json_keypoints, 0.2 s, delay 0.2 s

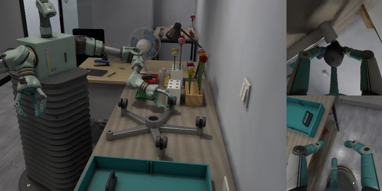R 463 -440 229, 51 -26 -82, -85 -31 -42, 60, tips 0 -38 147, 33 19 147, -33 19 146. L 678 282 82, 94 16 -31, -15 99 5, 44, tips 0 32 145, 25 -15 146, -25 -15 147. Base. Camera 1391 -1060 742, -51 77 -39, 83 56 1
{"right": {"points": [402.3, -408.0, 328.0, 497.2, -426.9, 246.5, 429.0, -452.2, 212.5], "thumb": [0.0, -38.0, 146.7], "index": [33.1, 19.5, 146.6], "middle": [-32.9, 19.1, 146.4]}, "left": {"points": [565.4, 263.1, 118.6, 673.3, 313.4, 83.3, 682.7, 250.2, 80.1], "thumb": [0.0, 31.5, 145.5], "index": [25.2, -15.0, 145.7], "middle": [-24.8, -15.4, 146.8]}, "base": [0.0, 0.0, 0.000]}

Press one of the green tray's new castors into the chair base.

{"right": {"points": [401.7, -408.3, 328.1, 496.5, -427.4, 246.5, 428.5, -452.6, 212.7], "thumb": [0.0, -38.3, 145.9], "index": [33.5, 19.4, 147.1], "middle": [-33.1, 19.4, 146.5]}, "left": {"points": [563.8, 262.5, 92.1, 672.5, 305.5, 55.7, 679.8, 256.9, 53.3], "thumb": [-1.0, -2.6, 128.3], "index": [-7.3, 5.9, 125.5], "middle": [16.2, 12.6, 108.8]}}
